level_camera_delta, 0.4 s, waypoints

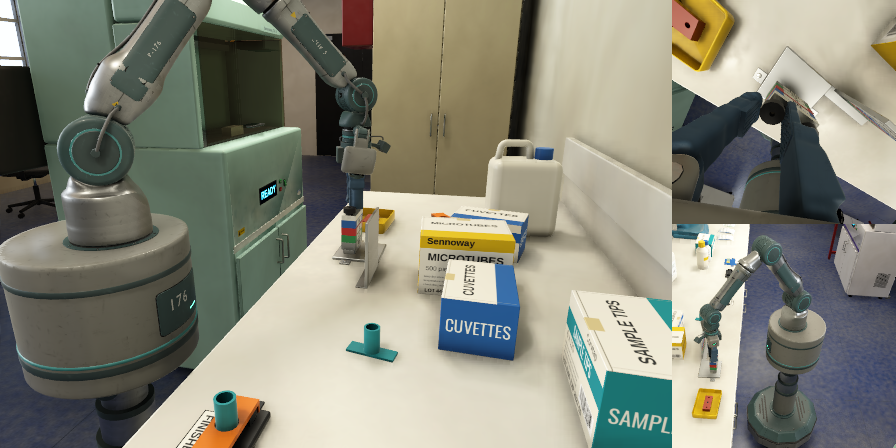R 45 280 1065, 0 100 0, 10 0 -100, 28. Camera 399, 0 30 95, 100 1 0

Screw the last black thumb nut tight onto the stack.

R492499501501565500491
